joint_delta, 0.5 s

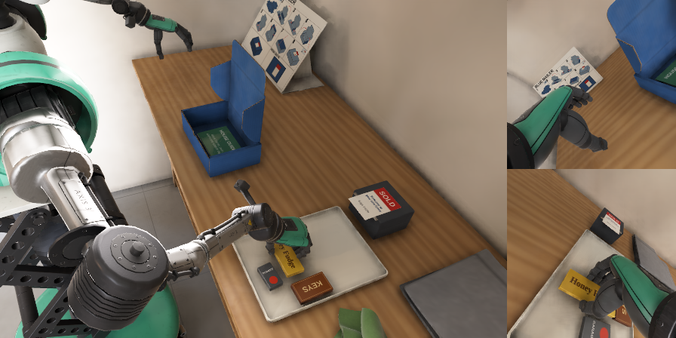R joints 13 84 -41 110 35 -32 63, 442 -394 796, 3 7 -100, 99 -16 2, 40, tips 15 12 124, 21 67 126, 4 67 125, -13 68 121, -27 62 109. L joints 33 90 -43 111 81 -26 4, 507 361 946, 23 -7 -97, -91 33 -24, 84, tips 15 3 125, 21 -96 126, 4 -97 126, -13 -97 121, -28 -97 106. Torso joints 278. Base. Camera 54 -791 1573, 42 59 -69, 84 -54 5

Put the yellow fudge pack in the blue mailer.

R534567539638545401540485t501521497i500488497m500494498r500498500l500500500 L500500500500500500500499m500501499r500500500l500499500 B500500500
